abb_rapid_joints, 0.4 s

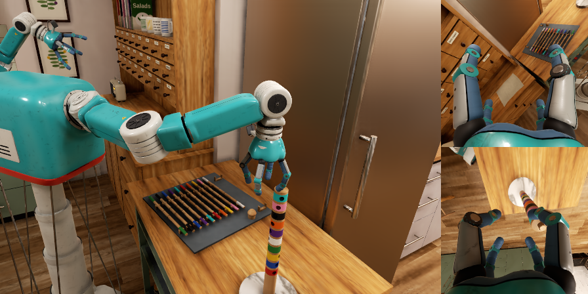R joints -62 75 80 62 -98 109 -147, 6 -811 1246, 2 1 -100, 0 -100 -1, 61, tips 0 -37 123, 37 0 123, 0 37 123, -38 0 123. L joints 70 67 -12 128 -77 76 -56, 359 146 1455, 43 -72 -55, -80 -59 14, 126, tips 0 73 123, 73 0 123, 0 -73 123, -73 0 123. Torso joints 624. Base. Camera -629 -966 1628, 84 36 -41, 40 -91 2
T_ROB_R: MoveAbsJ [-62.5,75.3,79.5,61.5,-98.2,109.4,-147.2], vmax, fine, tool0;
T_ROB_R: g_MoveTo 61.3;
T_ROB_R: Set_thumb [0.0,-37.5,123.4];
T_ROB_R: Set_index [37.3,0.0,123.2];
T_ROB_R: Set_middle [0.0,37.2,123.4];
T_ROB_R: Set_ring [-37.7,0.0,123.1];
T_ROB_L: MoveAbsJ [69.8,67.2,-12.0,128.3,-77.2,76.0,-55.7], vmax, fine, tool0;
T_ROB_L: g_MoveTo 126.1;
T_ROB_L: Set_thumb [0.0,72.7,123.1];
T_ROB_L: Set_index [72.8,0.0,123.1];
T_ROB_L: Set_middle [0.0,-72.8,123.1];
T_ROB_L: Set_ring [-72.8,0.0,123.1];
Set_torso [624.3];
Set_base [0.0,0.0,0.0];

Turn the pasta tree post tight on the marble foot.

T_ROB_R: MoveAbsJ [-55.5,88.6,73.5,41.0,-101.3,108.1,-155.2], vmax, fine, tool0;
T_ROB_R: g_MoveTo 61.5;
T_ROB_R: Set_thumb [0.0,-37.5,123.5];
T_ROB_R: Set_index [37.6,0.0,123.3];
T_ROB_R: Set_middle [0.0,37.6,123.5];
T_ROB_R: Set_ring [-38.1,0.0,123.1];
T_ROB_L: MoveAbsJ [70.0,67.3,-11.9,128.3,-77.1,76.1,-55.6], vmax, fine, tool0;
Set_base [0.3,0.0,0.0];
